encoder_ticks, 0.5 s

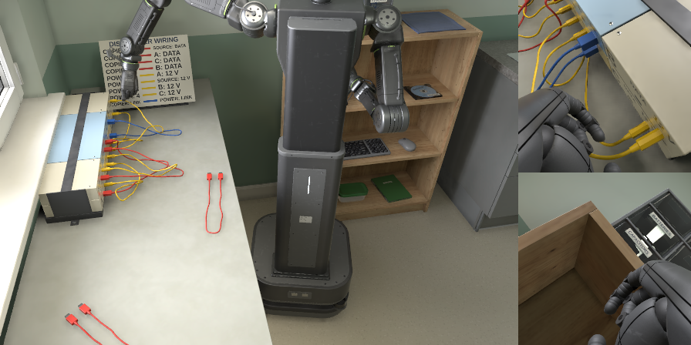R joints -45 8 -5 128 -53 23 41, 335 -104 937, 83 27 -49, 37 40 84, 13, tips 14 21 90, 14 57 91, 6 37 62, -9 34 55, -18 32 51. L joints 139 62 123 79 -18 28 -35, 128 737 908, 30 39 -87, 88 24 41, 13, tips 14 -21 91, 14 -57 92, 5 -37 62, -8 -34 55, -19 -34 48. Torso joints 786. Base. Camera -1433 83 1783, 79 6 -62, 8 -100 1
1541,2135,1986,3507,1449,2307,2511,13,14,21,90,14,57,91,6,37,62,-9,34,55,-18,32,51,3632,2757,3446,2945,1844,2369,1654,13,14,-21,91,14,-57,92,5,-37,62,-8,-34,55,-19,-34,48,786,0,0,2048

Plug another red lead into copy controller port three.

1541,2135,1985,3508,1448,2305,2511,13,14,21,90,14,57,92,6,37,62,-9,34,55,-18,32,51,3657,2682,3415,3055,1860,2333,1668,14,14,-21,91,14,-57,91,5,-37,62,-8,-34,56,-18,-33,50,786,0,0,2048
